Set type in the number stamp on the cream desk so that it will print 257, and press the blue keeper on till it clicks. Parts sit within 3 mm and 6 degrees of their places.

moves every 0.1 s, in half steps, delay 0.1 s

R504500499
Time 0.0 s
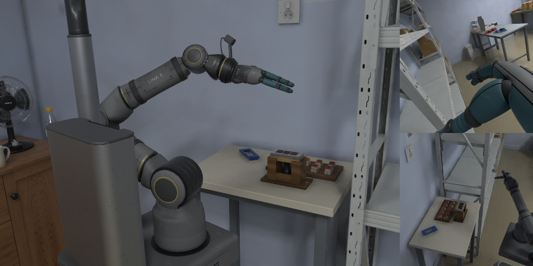C516 R548541488586539532534502406081t513490603i518589604m503590605e431565493

Rm500499500
Ri498500500m500484499
Ri496500500m500463488
Ri496500500m501453468
Ri497500500m502464463
Rm501484473
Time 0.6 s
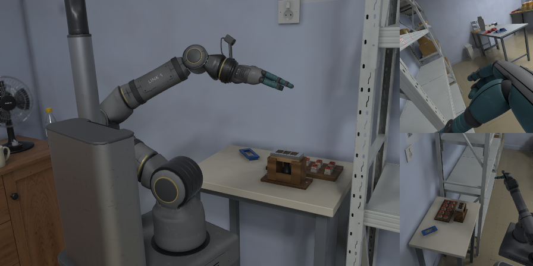C516 R548541488586539532534502406063t513490603i514589604m504541578e431565493

hold
Rm500498494
Rm500499495
hold
Re504508516
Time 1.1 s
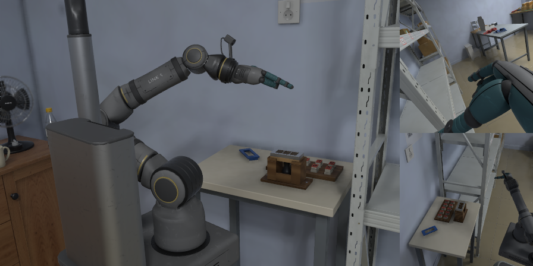C516 R548541488586539532534502406060t513489603i513589604m505536563e431565493

hold
R502500501
hold
hold
hold
B502500500
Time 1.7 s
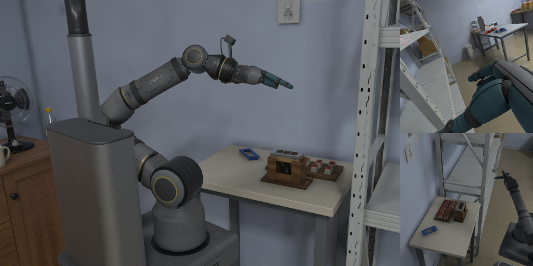C516 R548541488586539532534502406061t513489603i513589604m505536562e432566495

B511502500
B527505500
B543507500
B553509501
B555509501
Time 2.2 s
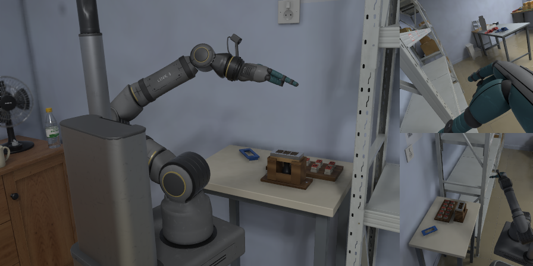C516 R557541501586539532534502406061t513489603i513589604m505536562e440566507

B550509500
B537506500
B520504500
hold
hold
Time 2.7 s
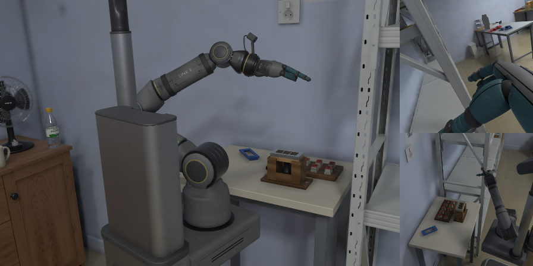C516 R565541515586539532534502406061t513489603i513589604m505536562e449566520

hold
hold
hold
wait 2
R504502501
R512506505499498502500
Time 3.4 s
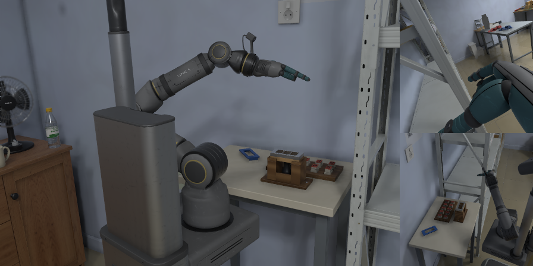C516 R565541514586539532534502406061t513489603i513589604m505536562e449566520

R522516515496492507500
R535528526491486513500
R549544539488480517500e520464497
R561558553484474520500e529456499
R568574566482468525500e536446497
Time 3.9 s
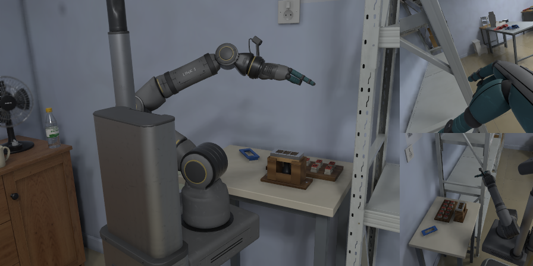C516 R571547520579548537543500410061t513489603i513589604m505536562e451561519

R569590580480462528500e545436489
R566608593481454532500e553428483
R557610605489448530500e559424473
R545582600504448524500e562418450
R535530584524456515500e563414421
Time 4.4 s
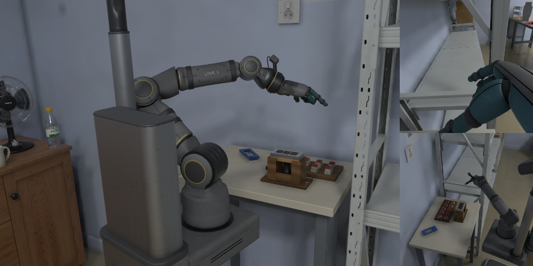C516 R583567538554566552568502427061t513489603i513589604m505536562e462547516

R520494565538464511500e561418396
R501482553535472516500e554432388
R479494548524478521500e550450393
R466506546511480526500e549462405
R463520542500484527500e554470419
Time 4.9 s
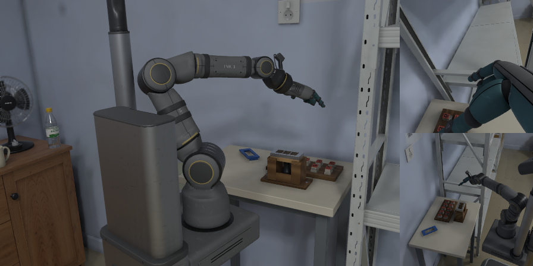C516 R581567551534559573580523444060t513489603i513589604m505536562e473534496

R468528539494486526500e563474431
R475538539487488524500e571478445
R479544540484490520500e577480460
R481550540479492516500e577484477
R483552541476494510500e574486492
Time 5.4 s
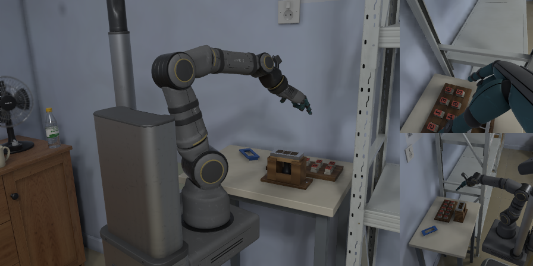C516 R575574558518569570579532448060t513489603i513589604m505536562e487530485

R485552541475496506500e569490505
R488548542473496500500e562492518
R490544542474496494500e554496528
R490538542474496488500e546498534
R490532542476498485500e536500536
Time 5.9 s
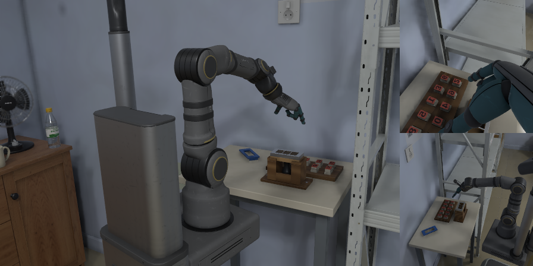C516 R572584566516580557581522445060t513489603i513589604m505536562e499528488

R489524540479498483500
R491518537481498482500
R492512535485498481500
R492508533487496481500
R493504529492496483500
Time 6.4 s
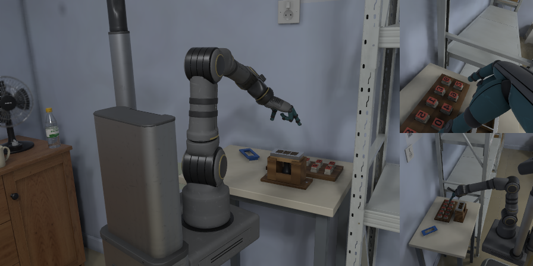C516 R571588573526585546583505445060t513489603i513589604m505536562e503528496

R493500522494496485500
R496498516
R498498509498500492500
hold
R500500502500500498500
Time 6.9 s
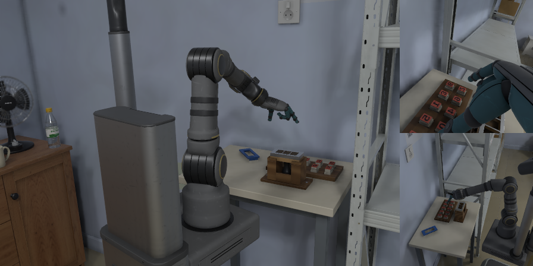C516 R570588577532584545584497446060t513489603i513589604m505536562e503529498

hold
hold
R501512506491500506500t500504501i500496501
R501526514483500513500t500511503i500490503
R501540522474500519500t500501500i500499500
R501548529469500524500t500504500i500497500
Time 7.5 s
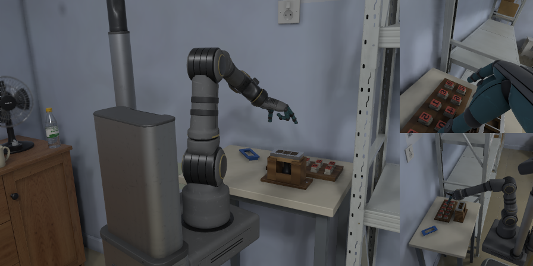C516 R569590578529587540584497446052t513495605i513583606m505536562e505530503

R499552531467500525500t500507500i500493500
R499558531465500525500t500511500i500491499
R499566531465500525500
R499574529465500525500t500506499
R499580527469500524500t500509499i500496499
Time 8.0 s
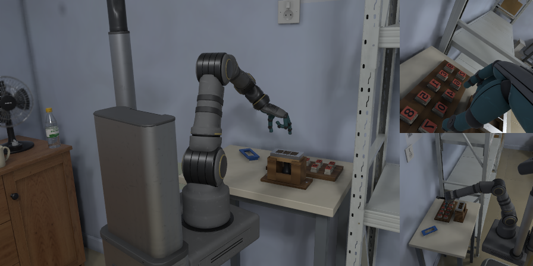C516 R569602583513598518584498446037t513505605i513572606m505536562e511536519

R499582523472500521500t500510500i500490500
R500572516480500517500t500510500i500488500
R502558510484500512500t500510499i500488499m500500499
R501534506t502527492i503474492m501500498
Rt499500500i499500500m500500501
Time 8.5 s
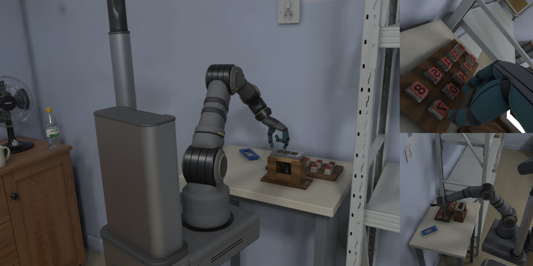C516 R568617587500600501584500446016t513519604i513559605m505536561e516545530

Rt500507499i500494499m500500501
Rt499488503i498512503
R501500498
hold
R501506498
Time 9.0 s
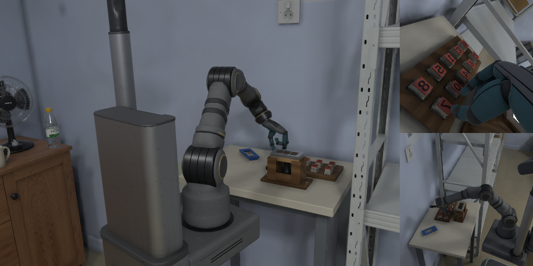C516 R568618587500600500584500447015t513520604i513558605m505536562e516545530

R502518500
R502534500
R502544500
R501546498500498500500
R501544498
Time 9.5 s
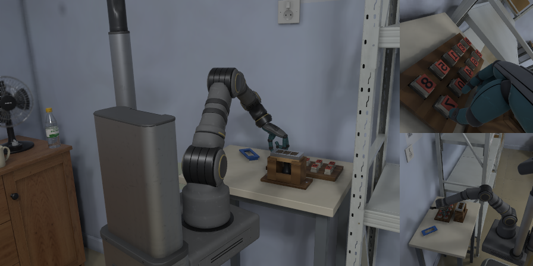C516 R568624587500600500584500446018t512518604i513560605m505536562e517547532

R501536498
hold
hold
hold
Rt500505500i500497500
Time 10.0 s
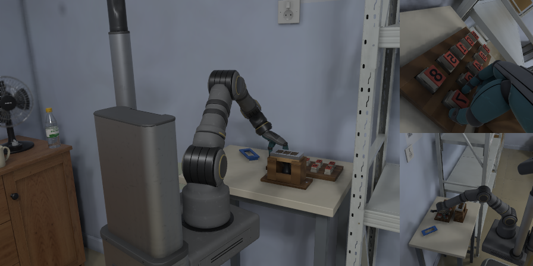C516 R568629587500600500585500447018t512518604i513560605m505536562e517548533

hold
Rt500505500i500497500
Rt500504500i500496500
Rt500504500
Rt500504500i500496500
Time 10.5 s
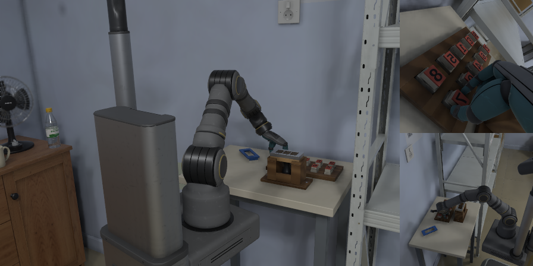C516 R568629587500600500585500447010t513524604i513556605m505536562e517548533

Rt500504500i500496500
Rt500499500i500496500
Rt500502499i500499499
Rt501508498i501494498m500501499
Rt501514496i501490497m500500497
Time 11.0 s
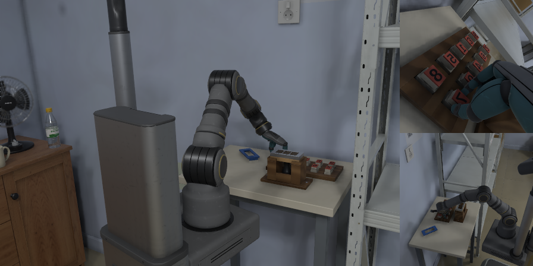C516 R568629587500600500585500447007t513525604i513553605m505536562e517548533

Rt501514496i501489497
Ri502488497m500500497
Ri502488496m500500497
hold
Rm500500497
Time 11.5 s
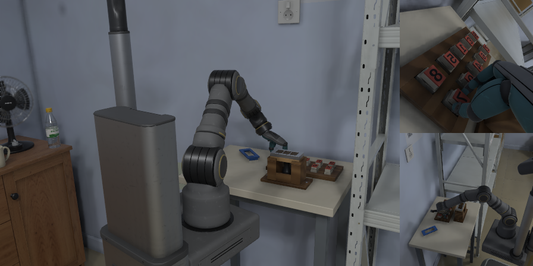C516 R568629587500600500585500447005t513527604i513552605m505537558e517548533

hold
hold
Rm500500498
hold
hold
Rm500501499
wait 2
R502482500
R501462498
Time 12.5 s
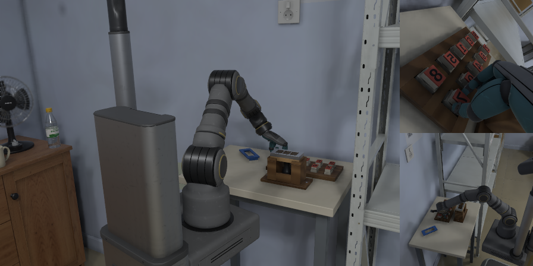C516 R568629587500600500585500447005t513527604i513552605m505538553e517548533

R501434489
R499416478500500498500
R494402458500500494500
R489394441500500490500
R485396421501500485500
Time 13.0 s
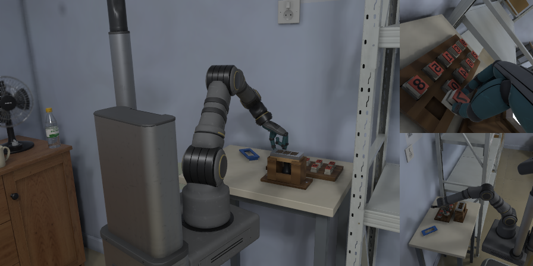C516 R568615583502600500585499447005t513527604i513552605m505538553e513540524

R484406409500500484500
R483426399500500484500
R483450397500502484500
R487480413499502486500
R490502435500502490500
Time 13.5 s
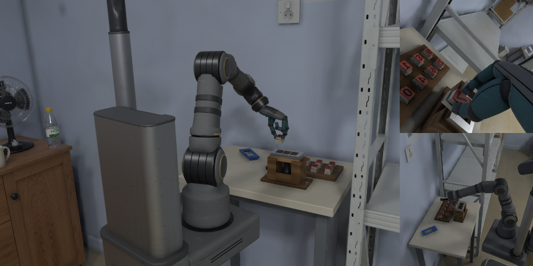C516 R564599564513599501584490447005t513527604i513552605m505538553e506530505

R495512462499500494500
hold
hold
hold
hold
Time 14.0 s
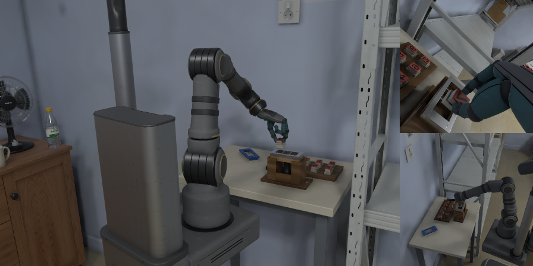C516 R563600558517599501584486447005t513527604i513552605m505538553e504529501

R499506502500502498500
R497514505499502494500
R500520506
R501520504
R502518501
R500514500
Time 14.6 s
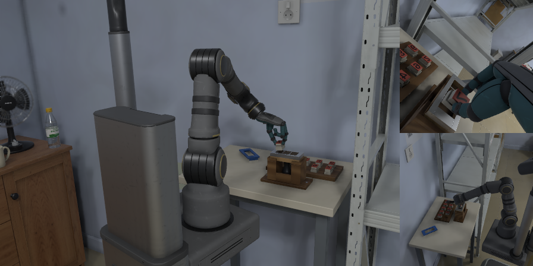C516 R563603559519598500583484447005t513527604i513552605m505538553e505530503

R496510499
R493506498
R495504497501500506500
R501504498501500512500
R506508500500500518500
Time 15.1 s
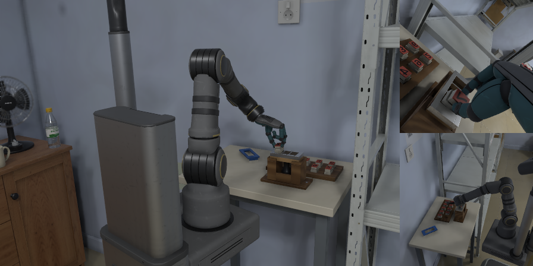C516 R562605558517599500583486446005t513527604i513552605m505538553e505530503

R511510501499500523500
R511514501499500523500
R511514501499500519500
R508510500499500513500
hold
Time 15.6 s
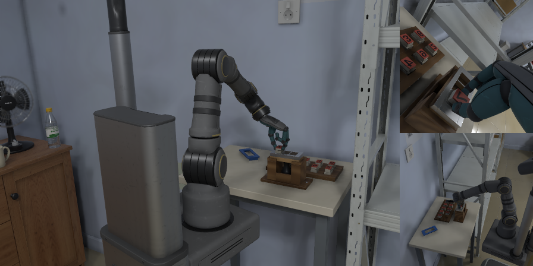C516 R563607559504600499584497447005t512527604i513553605m505538553e507531505

hold
hold
Rt501510497i501491497
Rt500503499i500497499
Rt500499500i500501500
Rt500499500i500501500
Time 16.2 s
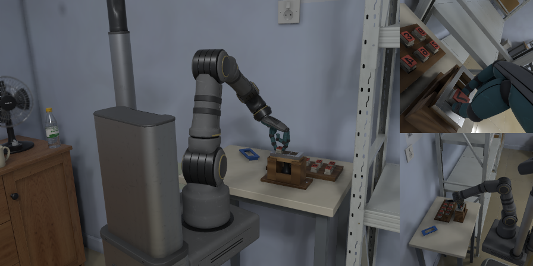C516 R563607558503600499584497447006t512526604i513553605m505538553e507531506

Rt500498500i500502500
Rt500498500i500502500
Rt500493500i500505500m500500501
Rm500499504
Rm500499506
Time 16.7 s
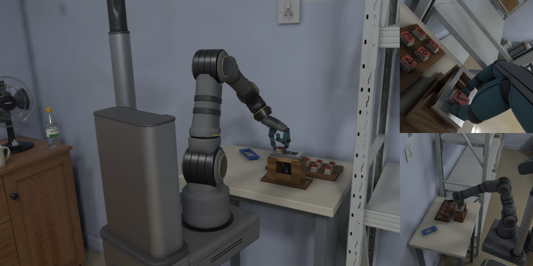C516 R563607558503600499584497447013t512521604i513558605m505537554e507531506

Rm500499506
R502498500m500500505
R502484500m500500502
R508468500m500500502
R533454502
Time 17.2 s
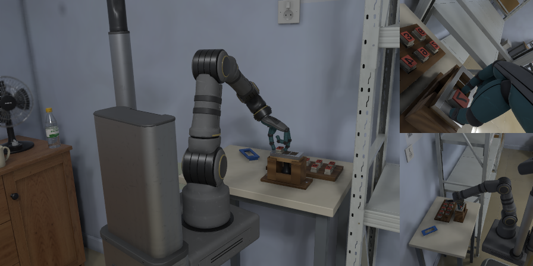C516 R563606558503600499584497447017t512518604i513560605m505536561e507530505

R565454504500500502500
R597474509
R616500510
R622524509500500502500
R620540509
